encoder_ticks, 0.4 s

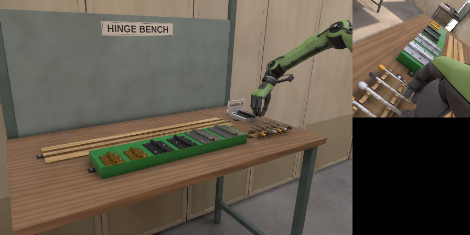R joints -46 120 76 50 82, 482 -452 84, -2 5 -100, 63 77 3, 18, tips 15 30 124, 24 64 125, 6 63 125, -10 40 66. Torso joints 652. Base. Camera 574 825 431, 22 -93 -29, -97 -24 2
1530,3409,2909,2615,2980,18,15,30,124,24,64,125,6,63,125,-10,40,66,652,0,0,2048

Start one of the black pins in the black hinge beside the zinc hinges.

1533,3408,2914,2611,2979,18,15,30,124,24,64,125,6,64,125,-10,40,66,652,-38,2,1981
